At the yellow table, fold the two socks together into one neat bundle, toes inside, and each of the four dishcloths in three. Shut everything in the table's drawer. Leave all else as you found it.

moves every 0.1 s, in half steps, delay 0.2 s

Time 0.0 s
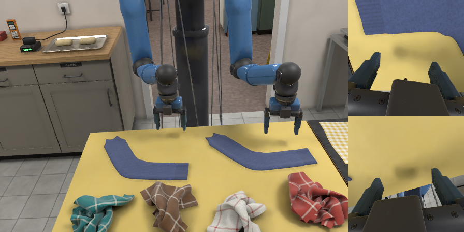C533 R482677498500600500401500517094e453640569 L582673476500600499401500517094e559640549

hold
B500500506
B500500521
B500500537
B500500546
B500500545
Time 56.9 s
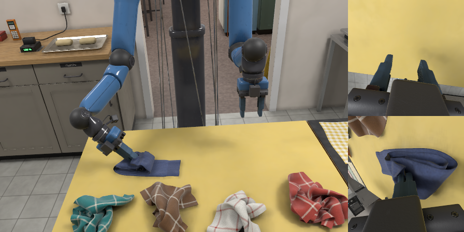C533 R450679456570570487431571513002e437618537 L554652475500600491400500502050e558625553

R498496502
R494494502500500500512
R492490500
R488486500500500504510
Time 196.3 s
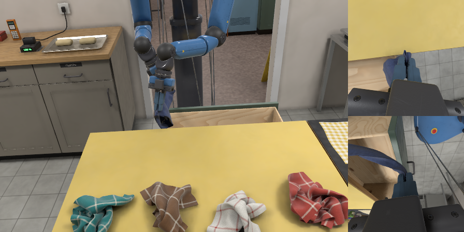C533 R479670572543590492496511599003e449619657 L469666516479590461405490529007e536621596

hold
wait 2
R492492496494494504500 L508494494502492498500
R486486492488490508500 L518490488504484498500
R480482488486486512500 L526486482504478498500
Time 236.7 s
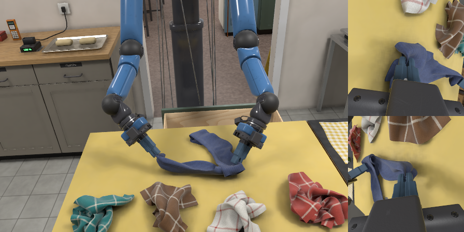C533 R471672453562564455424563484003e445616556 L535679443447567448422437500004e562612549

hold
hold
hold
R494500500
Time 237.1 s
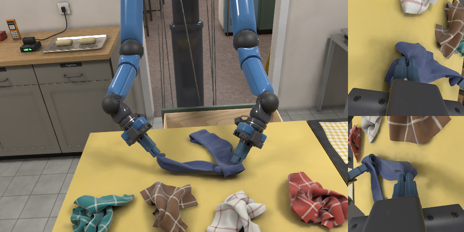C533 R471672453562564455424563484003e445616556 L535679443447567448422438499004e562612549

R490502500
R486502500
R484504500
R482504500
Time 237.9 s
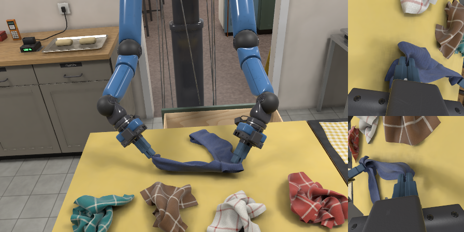C533 R466673453562564455424563484003e443615555 L535679443447567448422438500004e562612549

R482502500
R486502500
R490502500
hold
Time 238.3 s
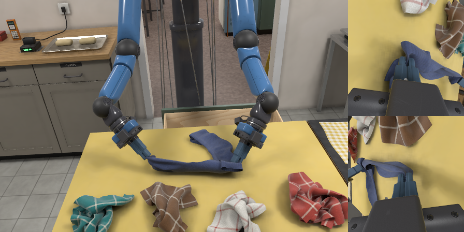C533 R461674453562564455424563484003e441614554 L535679443447567448422438500004e562612549

hold
hold
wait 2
R490500502
R480500502
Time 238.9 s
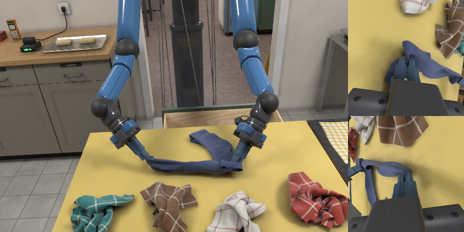C533 R461674453562564455424563484003e441614554 L535679443447567448422438500004e562612549

R476498500
R478498500
R486500500
hold
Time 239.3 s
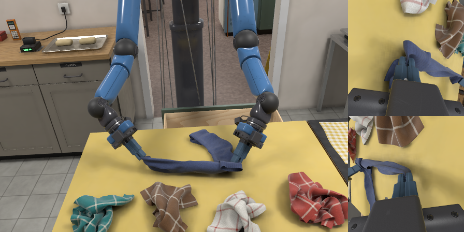C533 R457674453563564455424563484003e439614554 L535679443447567448422438500004e562612549

hold
hold
R494498500
R486500500
R482500500
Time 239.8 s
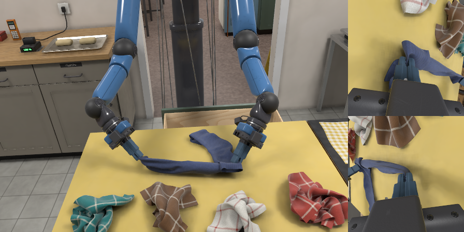C533 R456674453562564455424563484003e439613553 L535679443447567448422438500004e562612549

R484498502
R484498502
R484500500
hold
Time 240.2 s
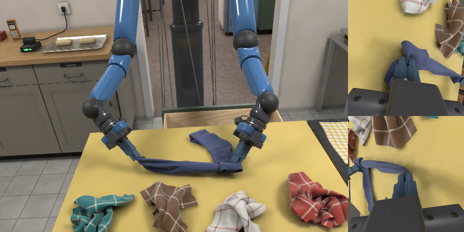C533 R452674453563564455424563484003e437613553 L535679443447567448422437500005e562612549

R496498500
hold
hold
hold
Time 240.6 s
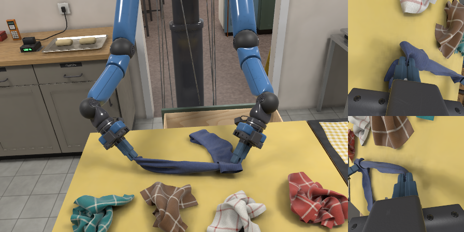C533 R451674453563564455424563484003e436612552 L535679443447567448422437500005e562612549

R488500500
R478500500
R476498500
R476498500 L502500500500498500490
R484498500
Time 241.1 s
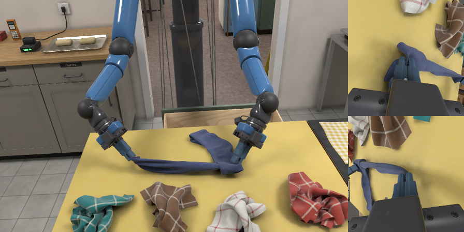C533 R448674453563564455424563483003e435612552 L535679443446567448422437500005e562612549

hold
hold
hold
hold
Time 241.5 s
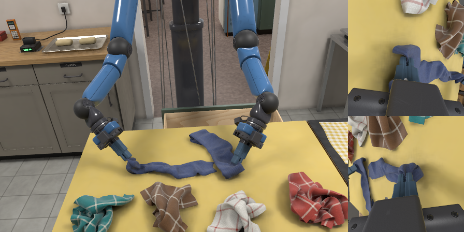C533 R446674453562564455424563484003e434611551 L535679443447567448422437499002e562613549

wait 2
R490500500
R480498500
R476498502
R478500502
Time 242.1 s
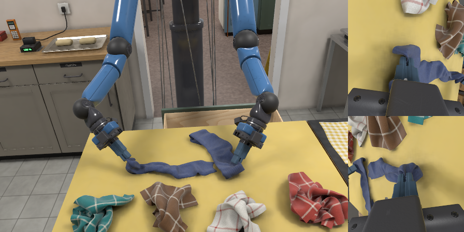C533 R444674453562564455424563484003e434611551 L535679443447567448422437499002e562613549

R488500500
hold
hold
hold
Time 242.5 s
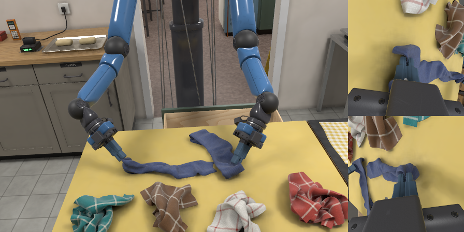C533 R441674453562564455424563484003e431610550 L535679443447567448422437499002e562613549

hold
R492500500
R486500500
R484498500
R486500502
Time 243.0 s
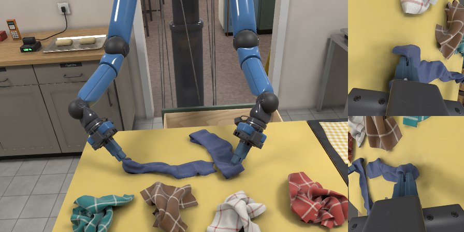C533 R440674453562564455424563484003e431609549 L535679443447567448422437499002e562613549

R486500500
R486498500
hold
hold
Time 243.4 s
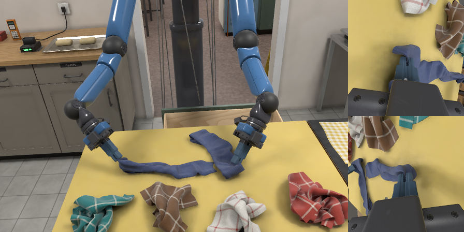C533 R437674453562564455424563484003e429608548 L535679443447567448422437499002e562613549

hold
R500482508
R502460518
R504438528500500498500
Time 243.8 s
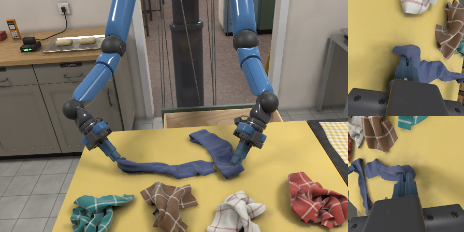C533 R436674453562564455424563484003e429609550 L535679443447567448422437499002e562613549

R506424534
R510420534498500496500
R512420532
R512420528498498496500
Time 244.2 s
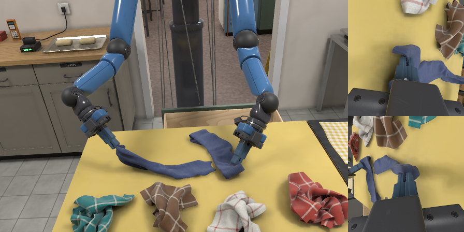C533 R436659459562564455424563484003e433616560 L535679443447567448422437499002e562613549

R514418526496498494500
R518418524494500494500
R520418524494500494500
R524418524492500494500
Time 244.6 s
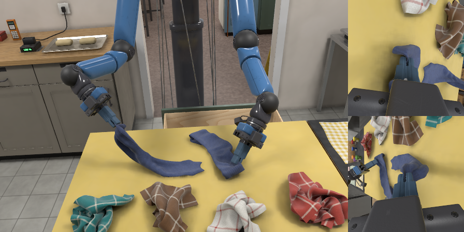C533 R439642466564560453426565483003e435619566 L535679443447567448422437499002e562613549

R526418522492500494500
R526418520490500494500
R526418518490500492500
R524418516492502492500
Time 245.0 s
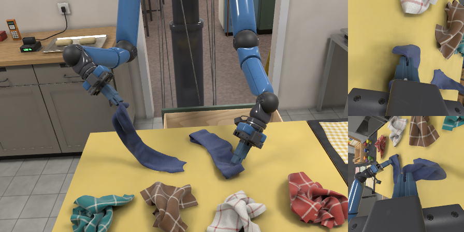C533 R444623470566555449428567479003e437620569 L535679443447567448422437499002e562613549

R522418516492502492500
R522418514492500492500
R524416512490500492500
R524416512490500492500
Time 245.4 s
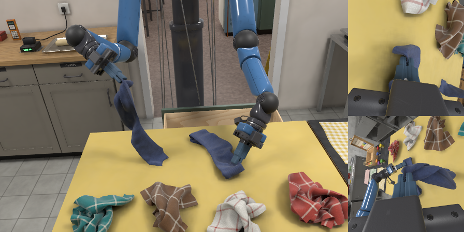C533 R449608474567549445431569477003e437620569 L535679443447567448422437499002e562613549

R522416512490500492500
R522416510492500492500
R522420508492500492500
R516436506492500494500
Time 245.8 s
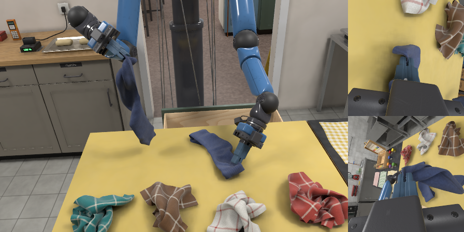C533 R454589476570541441435570472003e436619565 L535679443447567448422437499002e562613549

R512456504494500496500
R506478502
R502494502498500498500
hold
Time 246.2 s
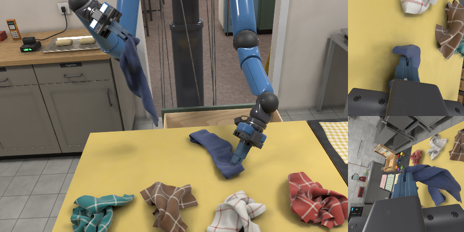C533 R458575478571535439438572469003e435616560 L535679443447567448422437499002e562613549

hold
hold
hold
hold
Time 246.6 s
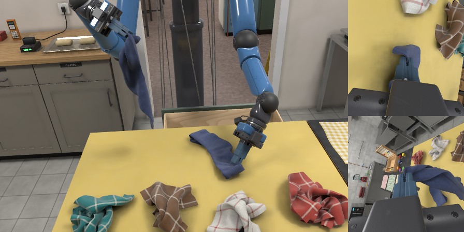C533 R458574478571534439438572468003e435616560 L535679443447567448422437499002e562613549

hold
hold
hold
hold
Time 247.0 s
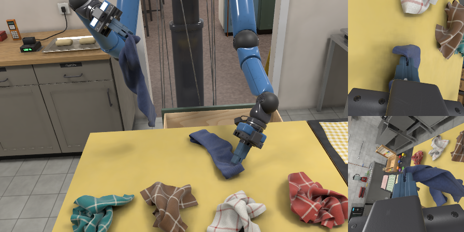C533 R458574478571534439438572468003e435616560 L535679443447567448422437499002e562613549

hold
hold
hold
hold
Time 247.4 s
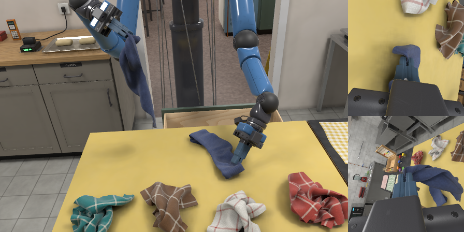C533 R458574478571534439438572468003e435616560 L535679443447567448422437499002e562613549

hold
hold
hold
hold
